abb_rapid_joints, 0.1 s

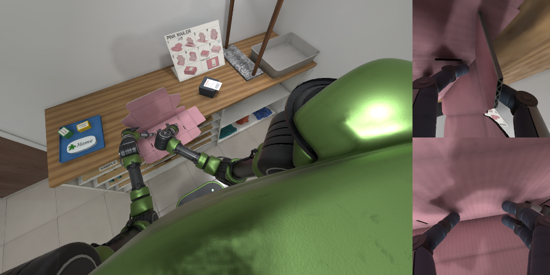R joints -35 6 92 -51 -83 -44, 584 -14 822, 68 16 -72, -13 99 10, 60, tips 0 -40 146, 12 37 147, -12 37 147. L joints -6 1 93 -10 -22 -126, 649 115 834, 57 -46 -68, 80 50 33, 38, tips 0 3 141, 12 -26 148, -12 -79 145. Torso joints 609. Base. Camera 83 -28 1594, 38 -21 -90, -48 -87 0
T_ROB_R: MoveAbsJ [-34.9,5.8,91.6,-50.5,-83.0,-44.1], vmax, fine, tool0;
T_ROB_R: g_MoveTo 60.1;
T_ROB_R: Set_thumb [0.0,-40.0,145.6];
T_ROB_R: Set_index [11.5,37.3,146.6];
T_ROB_R: Set_middle [-11.5,37.1,146.8];
T_ROB_L: MoveAbsJ [-5.7,0.9,92.9,-9.5,-22.1,-126.4], vmax, fine, tool0;
T_ROB_L: g_MoveTo 38.3;
T_ROB_L: Set_thumb [0.0,3.2,140.7];
T_ROB_L: Set_index [11.5,-25.7,148.0];
T_ROB_L: Set_middle [-11.5,-78.7,145.3];
Set_torso [609.4];
Set_base [0.0,0.0,0.0];

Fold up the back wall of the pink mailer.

T_ROB_R: MoveAbsJ [-34.3,5.9,90.2,-49.2,-81.4,-43.5], vmax, fine, tool0;
T_ROB_R: g_MoveTo 59.2;
T_ROB_R: Set_thumb [0.0,-39.7,146.4];
T_ROB_R: Set_index [11.5,36.7,147.2];
T_ROB_R: Set_middle [-11.5,37.4,146.9];
T_ROB_L: MoveAbsJ [-6.2,0.5,92.3,-13.5,-20.7,-123.3], vmax, fine, tool0;
T_ROB_L: g_MoveTo 59.9;
T_ROB_L: Set_thumb [0.0,28.2,149.7];
T_ROB_L: Set_index [11.5,-35.7,144.0];
T_ROB_L: Set_middle [-11.5,-74.7,146.1];
Set_torso [608.2];
Set_base [-0.1,0.0,0.0];
